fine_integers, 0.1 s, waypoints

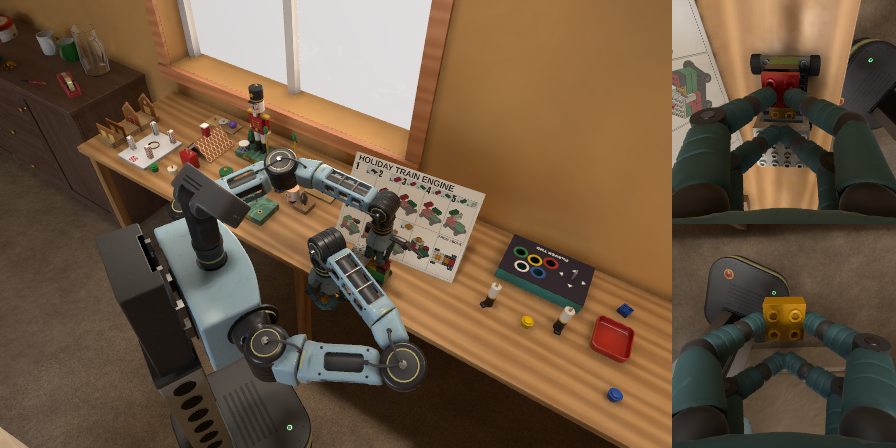R 283 -119 171, 0 0 -100, 39 -92 0, 24, tips 19 -20 130, 19 21 131, -19 5 125, -19 -4 125. L 513 -40 122, 5 3 -100, -91 -40 -6, 5, tips 18 7 130, 19 -14 132, -19 -9 130, -19 1 129. Base. Camera -69 -684 1163, 38 57 -73, 85 -53 3
28298,-11899,17058,30770,6326,0,2430,1875,-1980,13005,1857,2070,13069,-1857,510,12518,-1857,-442,12539,51315,-4016,12182,-25885,16860,-393,483,1841,729,13028,1857,-1375,13162,-1857,-923,13010,-1857,105,12941,0,0,0

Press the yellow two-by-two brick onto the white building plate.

28308,-11995,17044,30813,6354,28,980,1871,1083,11506,1857,-2584,9591,-1857,-2214,10479,-1857,2301,10487,51317,-4008,11783,-25906,16662,-453,0,1841,-678,12323,1857,1129,11863,-1857,1029,11978,-1857,-1751,11801,8,-76,-4
